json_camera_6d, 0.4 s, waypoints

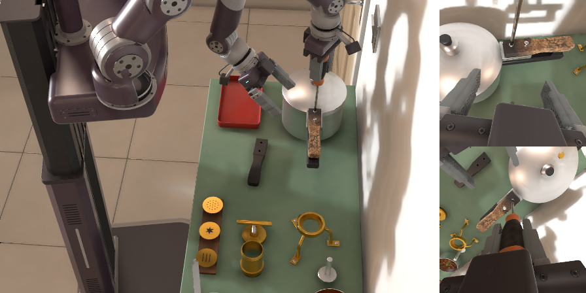R 244 -183 1779, 2 65 76, 61 -61 51, 30. L 161 -126 1887, 70 64 31, -39 71 -59, 94. Base. Camera 1534, -2 -65 -76
{"right": {"position": [0.244, -0.183, 1.779], "rotation": [-0.794, -0.451, 0.407, 0.607, -0.613, 0.506], "gripper": 0.030}, "left": {"position": [0.161, -0.126, 1.887], "rotation": [0.599, -0.288, -0.747, -0.390, 0.710, -0.586], "gripper": 0.094}, "base": [0.000, 0.000, 0.000]}

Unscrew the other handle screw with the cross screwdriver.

{"right": {"position": [0.244, -0.188, 1.775], "rotation": [-0.774, -0.472, 0.422, 0.633, -0.597, 0.493], "gripper": 0.021}, "left": {"position": [0.161, -0.126, 1.887], "rotation": [0.600, -0.287, -0.747, -0.390, 0.710, -0.586], "gripper": 0.094}, "base": [0.000, 0.000, 0.000]}
